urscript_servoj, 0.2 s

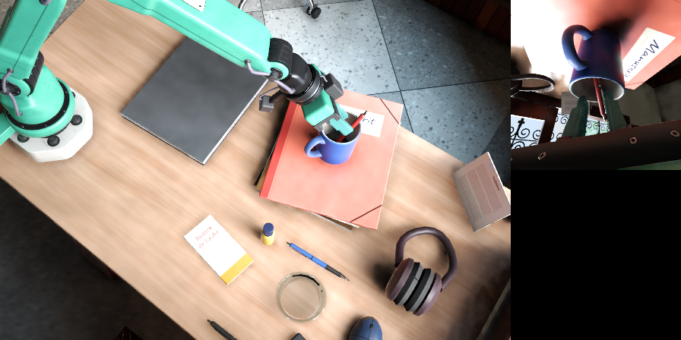R joints -30 29 100 13 -20, 527 308 855, 54 31 -78, -71 68 -21, 25. Camera 696 -205 1724, -25 35 -90, 80 60 1
servoj([-0.5297, 0.4990, 1.7367, 0.2333, -0.3480])
rq_move(197)

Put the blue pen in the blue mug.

servoj([-0.4923, 0.4475, 1.7466, 0.3201, -0.7047])
